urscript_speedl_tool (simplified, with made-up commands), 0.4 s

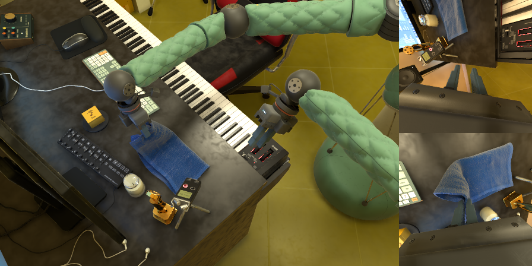R -239 880 514, 16 97 -19, 62 -24 -74, 6. L 115 815 429, -53 77 -36, 78 61 14, 26. Camera 993, -6 87 50, 100 7 0

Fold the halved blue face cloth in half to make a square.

right: speedl(in_tool([0.028, 0.178, 0.057, -0.31, 0.00, 0.01]), a=5)
right: rq_move(255)
left: speedl(in_tool([0.000, 0.000, 0.000, 0.00, 0.00, 0.00]), a=5)
left: rq_move(195)
